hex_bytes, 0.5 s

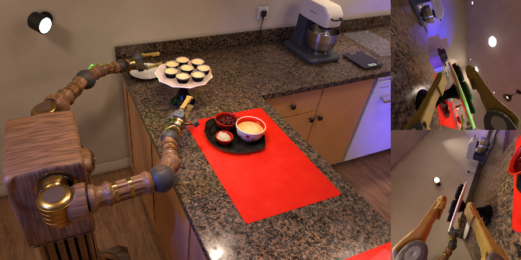R 11 844 1282, 37 -24 90, 9 97 22, 40. L -162 845 1706, 97 -24 1, -24 -97 -1, 43. Camera 1918, 3 61 79, 100 -5 0

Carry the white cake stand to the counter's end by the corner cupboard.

done
